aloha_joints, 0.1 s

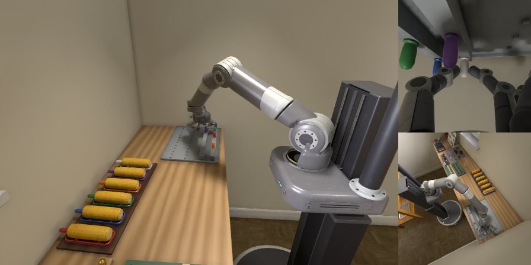R joints 36 60 -21 76 -58 37 5, 420 -690 67, -24 -69 -68, 94 -33 0, 16, tips 0 -21 175, 30 124 158, 0 18 178, -30 119 162. Torso joints 809. Base. Camera 413 692 660, 4 -90 -43, -100 -4 1
[0.636, 1.054, -0.368, 1.335, -1.010, 0.654, 0.082, 0.10, 0.000, -0.021, 0.175, 0.030, 0.124, 0.158, 0.000, 0.018, 0.178, -0.030, 0.119, 0.162, 0.809, 0.000, 0.000, 0.000]

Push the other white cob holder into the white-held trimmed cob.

[0.637, 1.056, -0.367, 1.333, -1.009, 0.655, 0.081, 0.07, 0.000, -0.020, 0.175, 0.030, 0.125, 0.157, 0.000, 0.014, 0.178, -0.030, 0.124, 0.157, 0.809, 0.000, 0.000, 0.000]
